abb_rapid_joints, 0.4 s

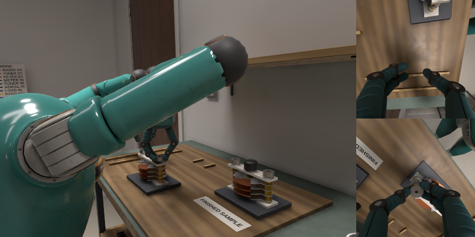R joints 137 55 -81 123 115 -83 -43, 352 -41 120, 0 0 -100, -76 65 0, 18, tips 0 -18 145, 12 16 146, -12 18 147. L joints 109 82 -55 126 -70 100 -116, 398 218 124, 0 1 -100, -99 13 0, 29, tips 0 24 146, 12 -23 147, -12 -22 147. Torso joints 381. Base. Camera 40 -736 346, 47 87 -15, 87 -48 -4
T_ROB_R: MoveAbsJ [137.1,54.9,-81.2,123.4,114.8,-82.9,-42.5], vmax, fine, tool0;
T_ROB_R: g_MoveTo 17.7;
T_ROB_R: Set_thumb [0.0,-17.6,145.3];
T_ROB_R: Set_index [11.5,16.3,146.0];
T_ROB_R: Set_middle [-11.5,18.1,146.5];
T_ROB_L: MoveAbsJ [108.6,82.4,-55.4,125.8,-70.2,100.2,-115.6], vmax, fine, tool0;
T_ROB_L: g_MoveTo 29.3;
T_ROB_L: Set_thumb [0.0,23.6,145.6];
T_ROB_L: Set_index [11.5,-23.1,146.6];
T_ROB_L: Set_middle [-11.5,-22.5,146.5];
Set_torso [381.3];
Set_base [0.0,0.0,0.0];

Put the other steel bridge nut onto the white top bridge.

T_ROB_R: MoveAbsJ [142.6,55.0,-87.7,123.4,116.9,-78.2,7.3], vmax, fine, tool0;
T_ROB_R: g_MoveTo 2.6;
T_ROB_R: Set_thumb [0.0,-10.3,142.8];
T_ROB_R: Set_index [11.5,10.4,144.3];
T_ROB_R: Set_middle [-11.5,11.4,144.1];
T_ROB_L: MoveAbsJ [108.4,82.4,-55.5,125.7,-70.3,100.1,-115.7], vmax, fine, tool0;
T_ROB_L: Set_thumb [0.0,23.8,145.7];
T_ROB_L: Set_index [11.5,-23.1,147.3];
T_ROB_L: Set_middle [-11.5,-22.8,146.6];
Set_base [0.0,0.1,0.0];
